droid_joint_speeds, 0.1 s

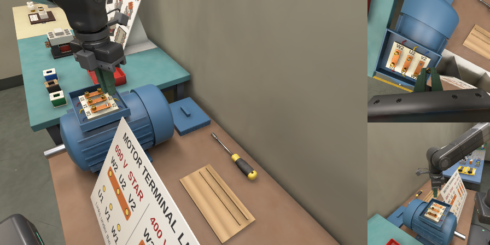R joints -31 26 93 0 61 -166, 467 171 303, 1 0 -100, 30 -96 0, 9. Torso joints 496. Base. Camera 270 -278 629, 52 49 -70, 69 -72 1

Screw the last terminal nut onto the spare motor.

[-0.12, 0.13, 0.03, 0.03, -0.14, -0.11, 1.00, 0.000, 0.000, 0.000, 0.00]
